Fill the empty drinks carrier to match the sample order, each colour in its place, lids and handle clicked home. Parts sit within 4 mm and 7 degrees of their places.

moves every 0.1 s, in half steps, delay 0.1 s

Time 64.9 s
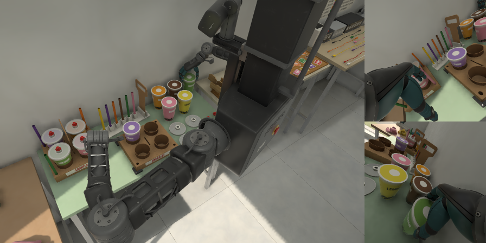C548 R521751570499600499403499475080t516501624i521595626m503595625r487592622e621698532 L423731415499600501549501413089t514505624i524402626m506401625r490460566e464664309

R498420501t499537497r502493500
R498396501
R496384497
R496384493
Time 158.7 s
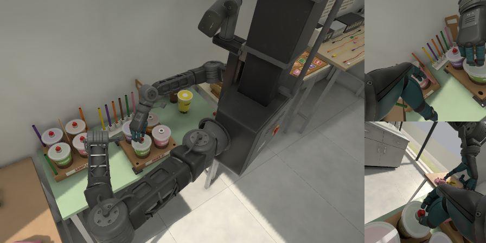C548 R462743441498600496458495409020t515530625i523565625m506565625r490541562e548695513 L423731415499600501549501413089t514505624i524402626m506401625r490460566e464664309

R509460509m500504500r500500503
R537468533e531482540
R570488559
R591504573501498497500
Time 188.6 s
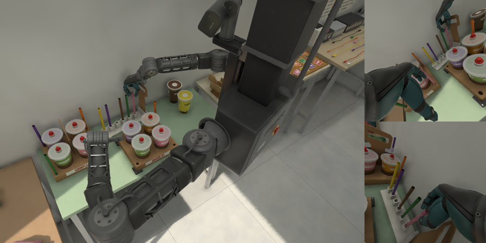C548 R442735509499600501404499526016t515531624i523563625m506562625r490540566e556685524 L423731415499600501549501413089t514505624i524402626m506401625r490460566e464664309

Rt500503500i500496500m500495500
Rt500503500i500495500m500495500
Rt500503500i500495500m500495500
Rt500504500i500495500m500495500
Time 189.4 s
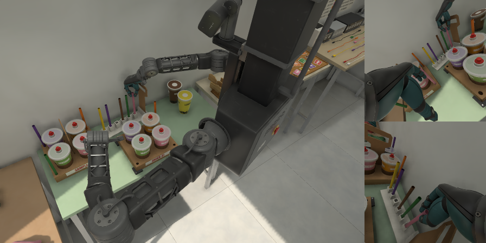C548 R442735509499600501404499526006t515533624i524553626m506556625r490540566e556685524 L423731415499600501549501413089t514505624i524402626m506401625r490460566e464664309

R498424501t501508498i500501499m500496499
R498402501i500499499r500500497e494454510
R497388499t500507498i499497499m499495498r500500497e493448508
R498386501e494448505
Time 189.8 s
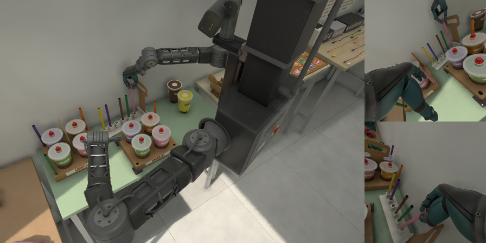C548 R442718509499600501404499526004t516536624i524554625m507555625r490540562e556680526 L423731415499600501549501413089t514505624i524402626m506401625r490460566e464664309

R498388501r500500497e489448501
R498388501500500500500t499508498r500501497e488446499
R498386501e489446496
R498386501e486446494
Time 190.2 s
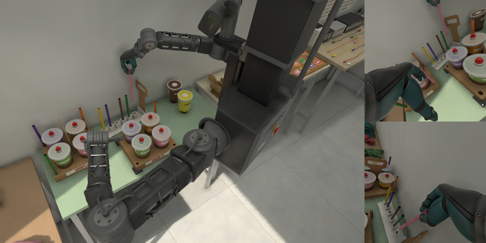C548 R442695509499600501404499526003t516536624i523554625m506555625r490541559e554669527 L423731415499600501549501413089t514505624i524402626m506401625r490460566e464664309

R500386500r500501498e486442489
R505388502
R525398505498500501500
R548418507494500501500
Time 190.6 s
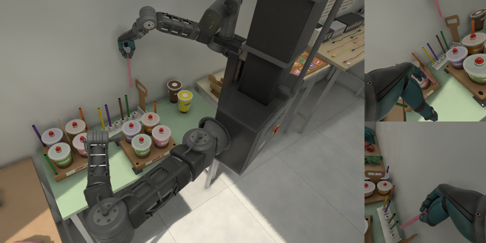C548 R443672509499600502404499526003t516536624i523554625m506555625r490542557e551657525 L423731415499600501549501413089t514505624i524402626m506401625r490460566e464663309

R573466512489500501500
R590516515486502503500m500494498r500501500
R595556515485502501500t499509497
R589572511485500501500t499510497i500496499m500493497e594554544
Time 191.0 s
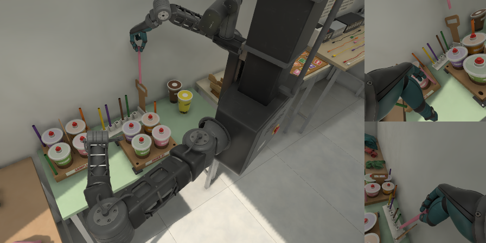C548 R459667512497600494404499527003t516536624i523554625m506555626r490543556e561657532 L423731415499600501549501413089t514505624i524402626m506401625r490460566e464663309

R581580504487500500500t499511497e594550535
R579584496487500502500r500500499
R575582485487500502500t499509497i499498499
R570584474487500500500t499507498m499494497
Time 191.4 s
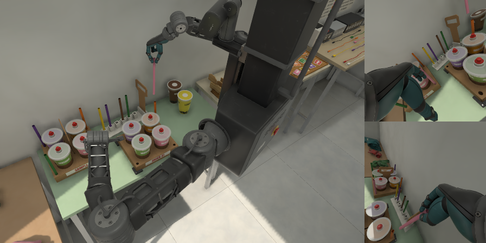C548 R476684512496599485404500527003t516536624i524553625m506555626r490543556e581668540 L424731415499600501549501413089t514505624i524402626m506401625r490460566e464665309

R562586462487500500500
R557584453487500500500m500494497
R550582443487500502500r500500501
R543580434487500502500
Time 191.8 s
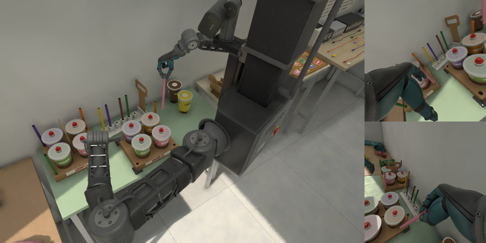C548 R488701504495597475404502527003t516536624i523554625m506555625r490543555e597678541 L423731415499600501549501413089t514505624i524402626m506401625r490460566e464664309

R537578427487500500500
R535576427488500499500e527526491
R535576427489500501500
R532572430489500501500
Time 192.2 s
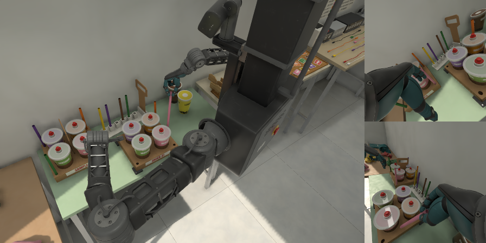C548 R496717489494594467404504527003t516536625i523554625m507555625r490543556e604685540 L423731415499600501549501413089t514505624i524402626m506401625r490460566e464664309

R526558444491500500500i500499500
R518538460494500501500
R508520480
R504508494
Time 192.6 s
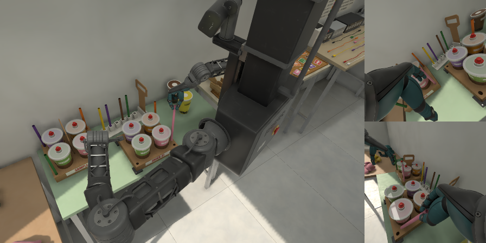C548 R501727478494592462404505527004t516536625i524554625m507555626r490543556e608691537 L423731415499600501549501413089t514505624i524402626m506401625r490460566e464664309

hold
hold
R504506489501500497500
R507510479502498495500
R508512476
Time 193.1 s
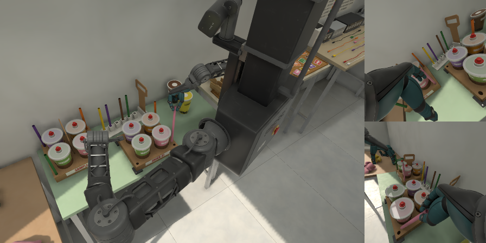C548 R502728478494592462404505527003t516536625i524554625m507555626r490543556e608691537 L423731415499600501549501413089t514505624i524402626m506401625r490460566e464664309

R505512484501498497500
R504512496501498497500
R503510505
R501508511
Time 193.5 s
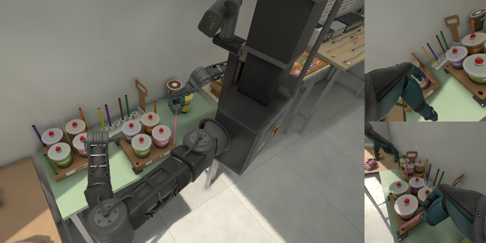C548 R503730474497593463404507526003t516536625i524554625m507555625r490543556e606693537 L423731415499600501549501413089t514505624i524402626m506401625r490460566e464664309

R500508509
R500506500504500500500
R500504487509500500500
R499500467515500499500
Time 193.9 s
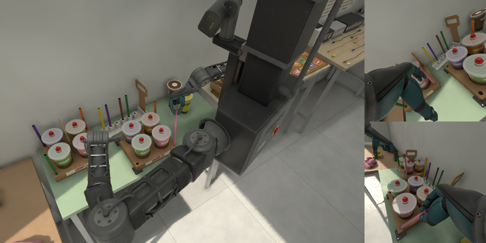C548 R503732476498593464404507526003t516536625i524554625m507555626r490543556e607693536 L423731415499600501549501413089t514505624i524402626m506401625r490460566e464664309

R497498454523502497500
R495494446530502498500
R496494444530500498500t499509497m499493496
R496496444530500498500t499510497m499492496e404512479
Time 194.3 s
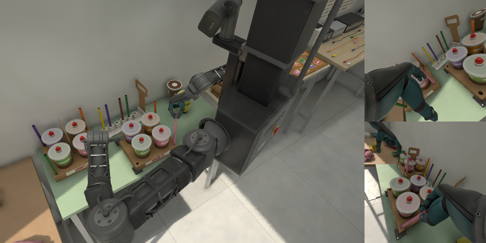C548 R503732468498598478404504528003t516536625i524554625m507555626r490543556e596697535 L423731415499600501549501413089t514505624i524402626m506401625r490460566e464664309

R498494447530500498500t499511496i499498499
R496494457526500498500r500500499
R499496467519502497500
R500498482511502499500t499508497
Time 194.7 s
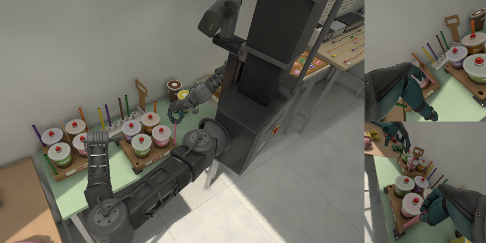C548 R503731459498600499404498528003t516536624i523554625m506554625r490543556e577699529 L423731415499600501549501413089t514505624i524402626m506401625r490460566e464664309

R501500493504500500500t499507498i500499500m500494497
hold
Rr500500501
R498502501
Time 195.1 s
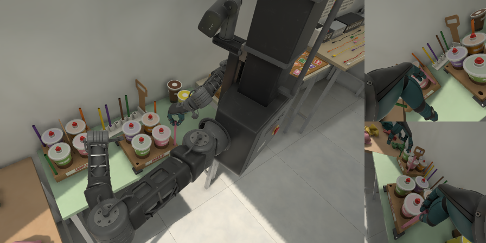C548 R503731456498600504404497529004t516535624i523554625m507554625r490543555e573700527 L423731415499600501549501413089t514505624i524402626m506401625r490460566e464664309

R500516500
R500530500
R502534499
R500530500t499506498m499495497
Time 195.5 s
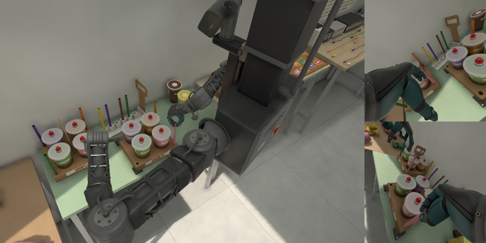C548 R503734456498600504404497529004t516535624i523554625m507555625r490543556e574701527 L423731415499600501549501413089t514505624i524402626m506401625r490460566e464664309

R501518502t500502499m500498499
Rt500499500i500501500m500501500
Rt500497500i500504500m500503500
Rt500495500i500506500m500505500
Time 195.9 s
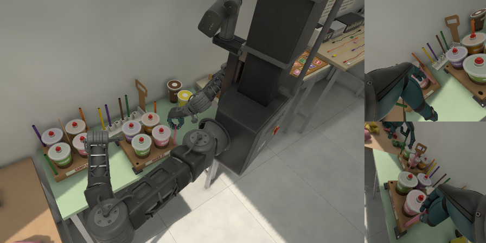C548 R503738457498600504404497529006t516534624i524555625m507556625r490543556e575702527 L423731415499600501549501413089t514505624i524402626m506401625r490460566e464664309

Rt499491500i500511500m500512500r500498504
Rt500495500m500509500r500498506
Rt500498500i500505500m500505500r500498506
Rt500501500r500499505
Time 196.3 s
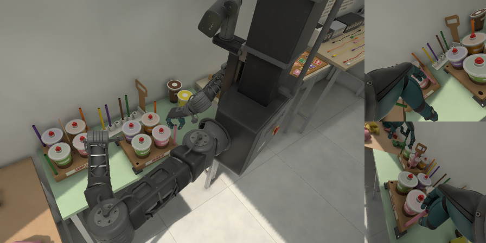C548 R503738457498600504404497529023t515527624i523565625m507566625r490541560e575702527 L423731415499600501549501413089t514505624i524402626m506401625r490460566e464664309

hold
Rr500500502
hold
Rr500500501
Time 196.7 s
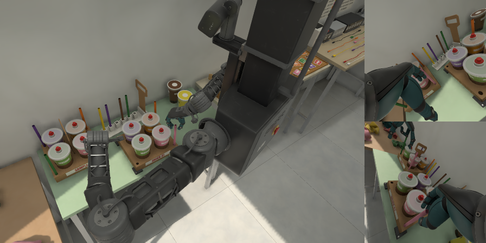C548 R503738457498600504404497529023t515528624i523566625m507566625r490540565e575702527 L423731415499600501549501413089t514505624i524402626m506401625r490460566e464664309

hold
Rt500496501i500506502m500502501r500500501
Rt499484502i500519503m500512502r500498513
Rt500471501i499528501m499525502r499510539
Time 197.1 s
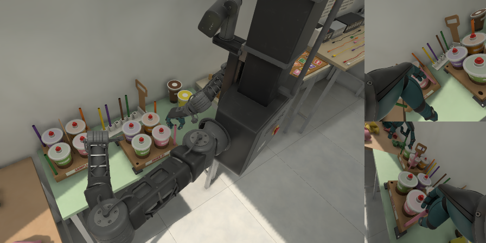C548 R503738457498600504404497529025t515527625i524567626m507567625r490540566e575702527 L423731415499600501549501413089t514505624i524402626m506401625r490460566e464664309

Rt500469499i498531497m498528501r497547553
Rt501476496i498521496m498526498r498564538
Rm498516497r499546515
Rr500521499
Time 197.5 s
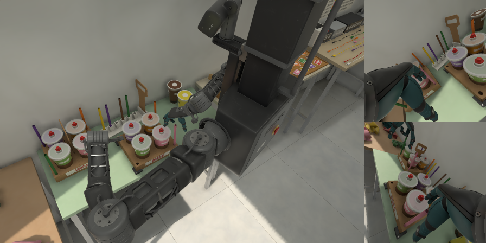C548 R503738457498600504404497529093t515493624i522603625m505598627r488581623e575702527 L423731415499600501549501413089t514505624i524402626m506401625r490460566e464664309

Rr500510498
R500496500m500501500
R499478498
R498456501t499510502i500495501m500493500r500494500
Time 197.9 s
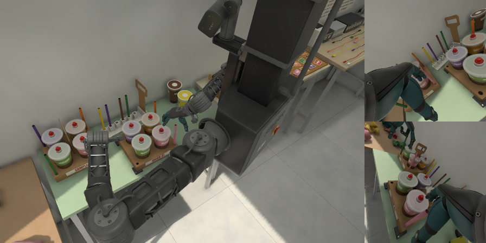C548 R503737457498600504404497529096t516488623i521606624m504606625r487605622e575702527 L423731415499600501549501413089t514505624i524402626m506401625r490460566e464664309

R493434508500496500500t500519502i500488501m500487500r500488500e483468511
R485424519500492500500t500517501i500486500m500487500r500488500
R468444543500480500500t500512500i500489500m500487500r500488500
R452474565497468499500t500512500i500488500m500488500r500488500
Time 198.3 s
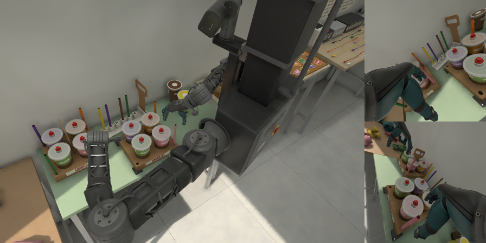C548 R501726458498600504403497526074t515504625i521593625m504594625r488595622e572697529 L423731415499600501549501413089t514505624i524402626m506401625r490460566e464664309

R441490579497464499500t500515500i500487500m500488500r500488500
R440492582498462501500t500512500i500488500m500488500r500488500
R439492580500462500500t500503500i500490500m500489500r500489500
R439492580500462500500t500502500i500495500m500495500r500495500
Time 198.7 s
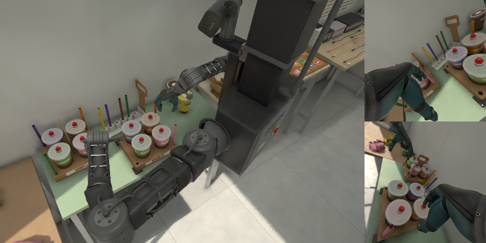C548 R490721472499600503400499502043t515520625i521578625m504579625r488579622e581690535 L423731415499600501549501413089t514505624i524402626m506401625r490460566e464664309

R439492580498462501500t500498500i499500500m500501500r500496500e505472511
R442492581498462501500t500505499i500498500m500499500
R442492581498464501500t500502500i500498500m500497500
R441494579500464500500t500503500i500497500m500499500
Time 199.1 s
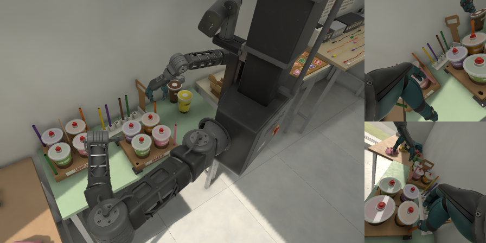C548 R478720488499600502403500474038t515521624i521573625m504574625r488572622e582685537 L423731415499600501549501413089t514505624i524402626m506401625r490460566e464664309

R441494579500462500500t500499500i500499500
R441494579500462500500m500499500
R442494576500462500500t500499500
R445494573500464500500
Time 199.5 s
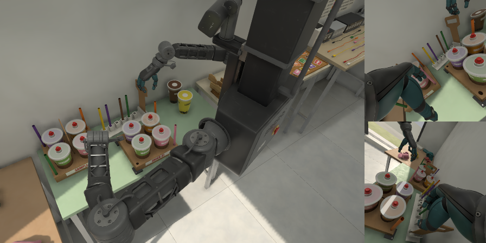C548 R465718504500600501414500450034t515522624i521571625m504573625r488572622e573683534 L423731415499600501549501413089t514505624i524402626m506401625r490460566e464664309

R455496558501472502500
R470498542501480502500
R487500522
hold
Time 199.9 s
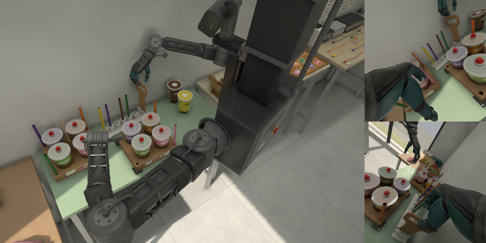C548 R455717516499600500426500433034t515522624i521571625m504571625r488572622e561681529 L423731415499600501549501413089t514505624i524402626m506401625r490460566e464664309

R501500502502500499500
R500500500
hold
R500504500t500505500i500495500m500495500r500495500
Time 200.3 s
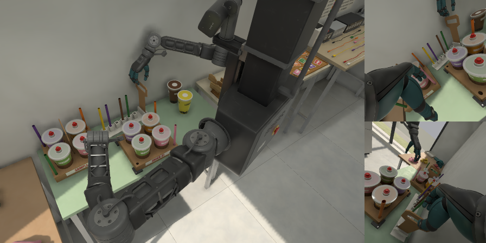C548 R455717517500600501427500431034t515522624i521571625m504571625r488572622e560681528 L423731415499600501549501413089t514505624i524402626m506401625r490460566e464664309

R499516503500498500500
R496532504t500505500i500496500m500495500r500495500
R496544504500498500500m500499500r500498500
R498552501t500510497i500494498m500498499
